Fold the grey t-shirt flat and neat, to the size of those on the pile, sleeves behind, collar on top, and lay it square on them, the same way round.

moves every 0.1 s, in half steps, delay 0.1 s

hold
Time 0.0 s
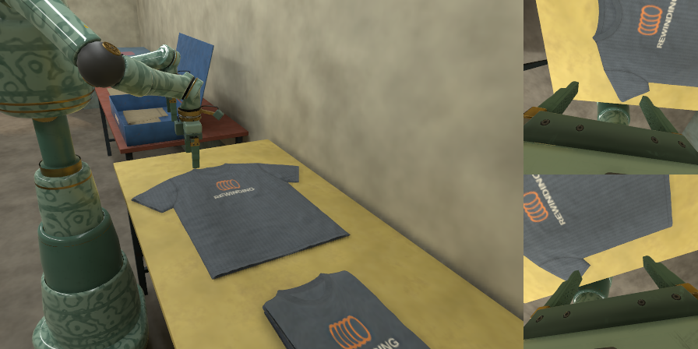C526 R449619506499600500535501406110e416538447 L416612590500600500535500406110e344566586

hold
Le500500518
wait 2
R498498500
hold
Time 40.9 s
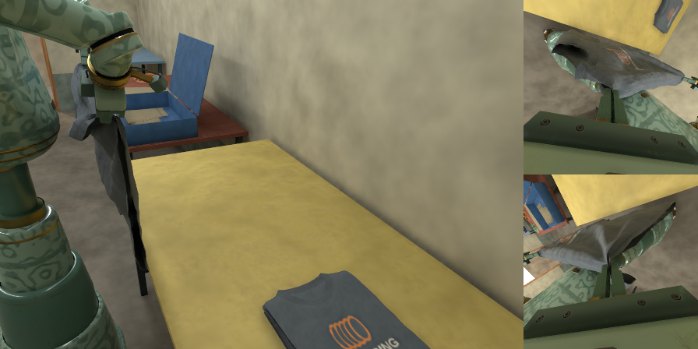C526 R421562430461575553526564428005e400493348 L353562563521576438543436436002e275493593

hold
hold
R506502502500500498500 L504502504502500500500
R512504504 L512504506502500498500
R518508508500500496500 L520508511502500496500
R526512513502500494500 L526512513504500494500
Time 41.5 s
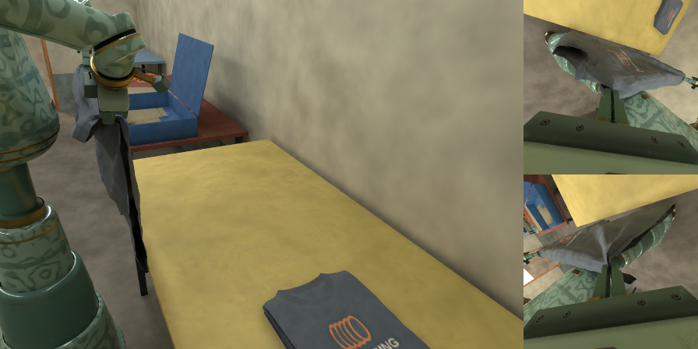C526 R423563431462576553528564428005e402496348 L355563564522576439542436435002e276495594

R532514515502500492500 L530514517506500494500
R534516517502500490500 L532516517506500494500
R534518517502500490500 L534518517506500492500
R532518517502500490500 L532520517506500492500
R532520517502500490500 L532520519508500494500
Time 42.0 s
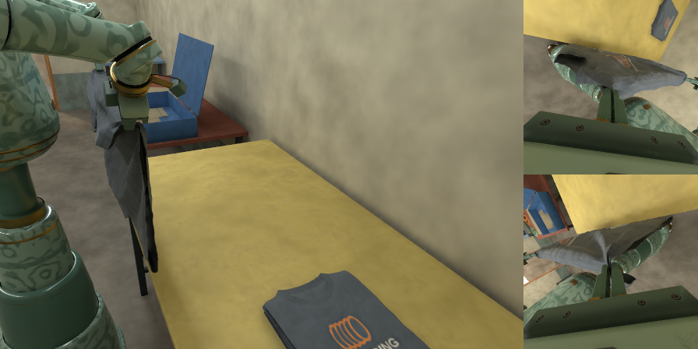C526 R432568436468578555533563430005e406506350 L364568568526578443537437432002e280505597

R532522515500500490500 L530522517508500494500
R532522515500502490500 L530522515508500494500
R530522515500502490500 L530524517508500494500
R528524513500500490500 L528526517508498494500
R528526513498500490500 L528526515510498494500
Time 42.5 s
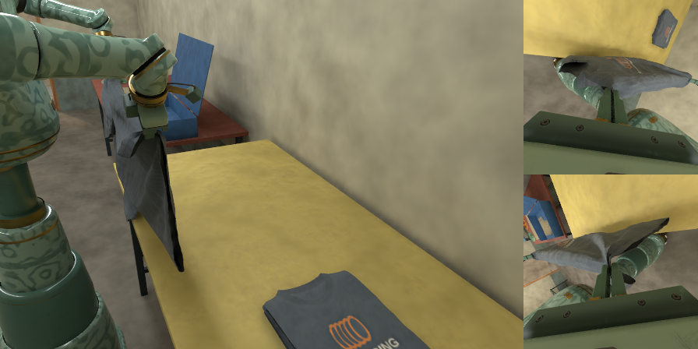C526 R440575440476580555539560430005e410517354 L373575573530580449534440428002e285515598

R528528513498500490500 L528528515510500494500
R528530513498502488500 L526528515510500496500
R528530515496502488500 L526528515510498496500
R528528515496500490500 L526528515510498496500
R528526513498502490500 L526528515510500496500
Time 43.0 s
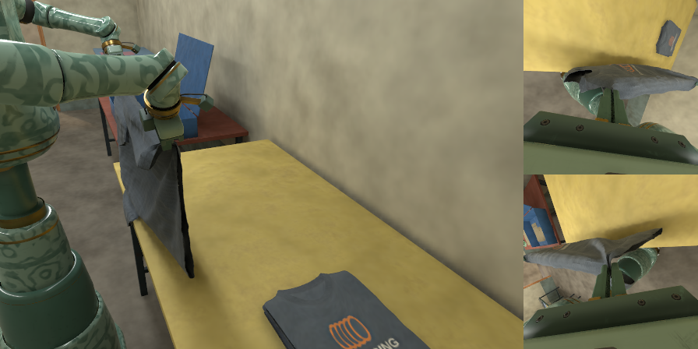C526 R449584444484583553544554428005e413526359 L381584577534583457533446422002e290524598

R528526513498502490500 L528526515510500496500
R528526513498502492500 L530526515508498496500
R530524515498500492500 L530524517508498496500
R530524515496500492500 L528524517508500496500
R530524515496502492500 L528524517508500498500
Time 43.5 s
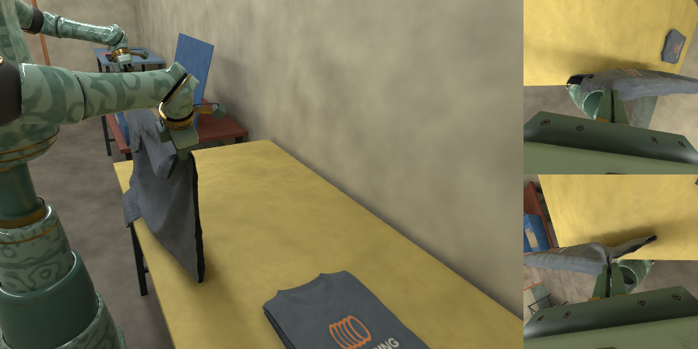C526 R456591448490585551548549427005e416533364 L389591581537585463531451419002e297531597

R530524515498502492500 L530524517508498498500
R532522515498502492500 L530524515508498498500
R532522515498502492500 L530524515508498496500
R530524515498502492500 L530524517508498496500
R528526515496502492500 L528524517508498498500
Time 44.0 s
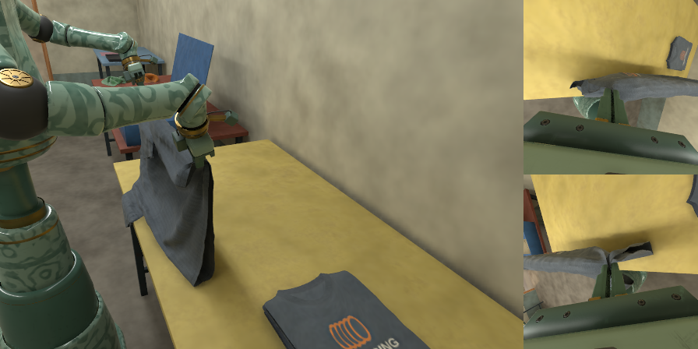C526 R465598452497587550550545425005e418540372 L397598585539586469532455416002e304538595

R528524513496502492500 L528524515508498498500
R530524513498502494500 L528526515508500498500
R530526513498502494500 L528526515508500498500
R528526513496502494500 L528526515508498500500
R528526515496502494500 L528526515506498500500
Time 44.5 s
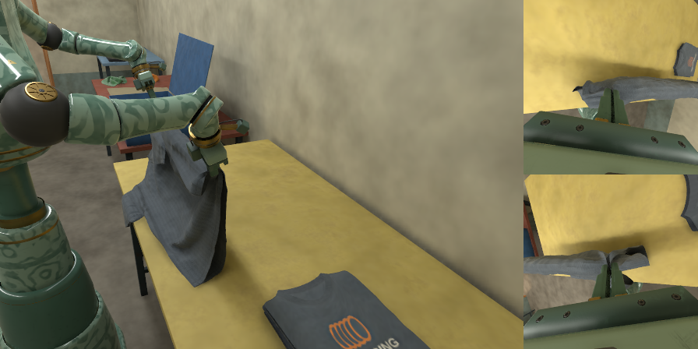C526 R473605457503588547551540424005e421545380 L405605590540588475532461414002e312544592

R528526515498502494500 L528526515506498498500
R528526513498502494500 L528526517506498498500
R528526513496502494500 L528526515506498498500
R526526513496502494500 L526526515508498500500
R524524513 L524524515506498500500
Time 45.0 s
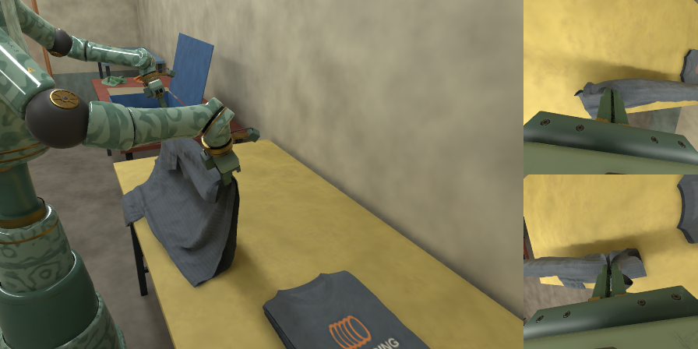C526 R481613461508589545552535422005e423549389 L413613594541589480533465412002e321548588

R522520511498500496500 L520520513504498498500
R516514506498500496500 L514514508
R510510502 L508510504504500500500
L504504502
R500500500
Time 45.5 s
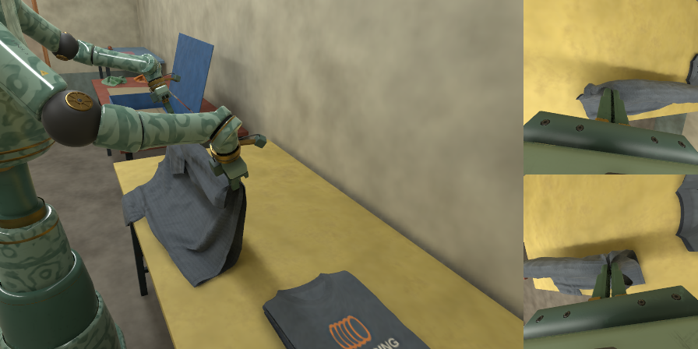C526 R485617463509589544552533422005e424551395 L417617596542589483533467412002e326550586

hold
hold
hold
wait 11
B502500500
B506500500
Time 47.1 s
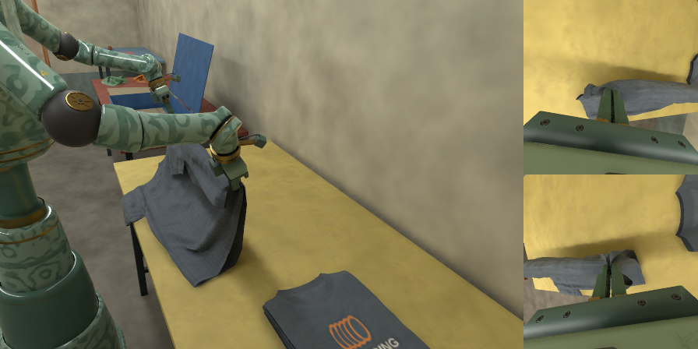C526 R485617463509589544552533422005e424551395 L417617596542589483533467412002e327550586

L500500502 B511500500
B516500500
B520500501
B522500501
B524500500
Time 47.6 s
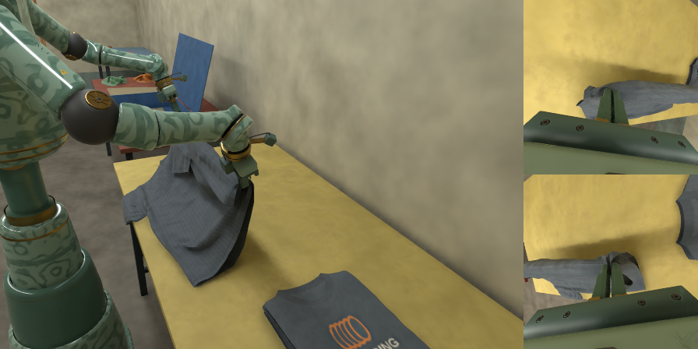C526 R493617467509589544552533422005e432551399 L425617600542589483534467412002e334550590

B524500500
B524500501
B522501501
B518501500
B514500500
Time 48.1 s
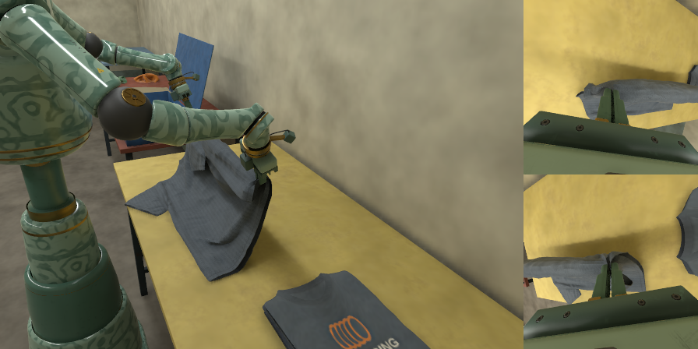C526 R505617474509589544552533422005e443551405 L437617607542589483534467412002e345550596

B510500500
R498498496
hold
hold
hold
